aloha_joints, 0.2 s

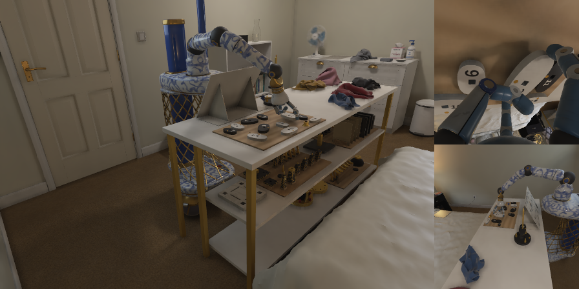R joints 19 76 41 65 -34 46 -59, 664 80 797, 7 27 -96, 25 93 28, 97, tips 0 26 97, 62 34 146, -63 35 146. Torso joints 584. Base. Camera 1458 -1053 1249, -70 59 -40, 66 75 -5
[0.340, 1.321, 0.717, 1.140, -0.588, 0.809, -1.028, 0.68, 0.000, 0.026, 0.097, 0.062, 0.034, 0.146, -0.063, 0.035, 0.146, 0.584, 0.000, 0.000, 0.000]

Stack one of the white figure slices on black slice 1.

[0.355, 1.167, 0.727, 1.360, -0.600, 0.738, -0.848, 0.57, 0.000, 0.026, 0.097, 0.052, 0.033, 0.148, -0.053, 0.034, 0.148, 0.583, 0.000, 0.000, 0.000]
